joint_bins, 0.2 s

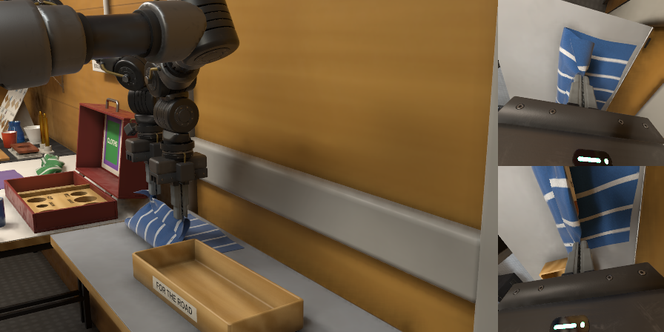R joints 96 12 -115 88 -66 6 93, 546 -121 87, 0 0 -100, 96 -30 0, 2. L joints 99 -6 -126 65 -58 24 -122, 596 25 103, -1 -2 -100, 96 -30 0, 2. Torso joints 812. Base. Camera -243 -1044 462, 72 66 -22, 67 -74 -2

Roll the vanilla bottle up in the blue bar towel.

120 126 124 115 133 127 119 7 112 120 128 99 123 128 111 0 126 128 128 128
